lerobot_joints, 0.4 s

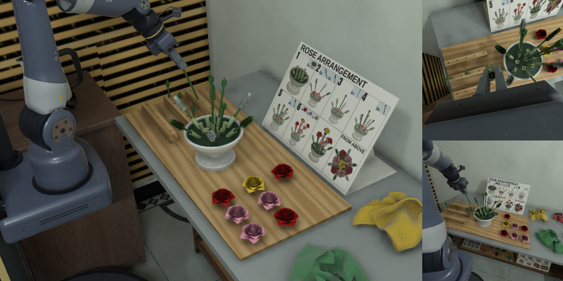R joints -23 13 102 -27 45 37, 484 100 1096, 47 -15 -87, -1 -99 16, 13. Torso joints 543. Base. Camera -77 -1223 1841, 35 73 -58, 88 -47 -6
{"j1.pos": -22.6, "j2.pos": 13.0, "j3.pos": 102.1, "j4.pos": -26.9, "j5.pos": 44.5, "j6.pos": 37.0, "grip.pos": 12, "t1.pos": 543.4, "forward.pos": 0.0, "left.pos": 0.0, "turn_left.pos": 0.0}

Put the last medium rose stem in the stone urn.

{"j1.pos": -10.5, "j2.pos": 1.5, "j3.pos": 111.8, "j4.pos": -21.0, "j5.pos": 41.7, "j6.pos": 21.8, "grip.pos": 0, "t1.pos": 543.3, "forward.pos": 0.1, "left.pos": 0.0, "turn_left.pos": 0.0}
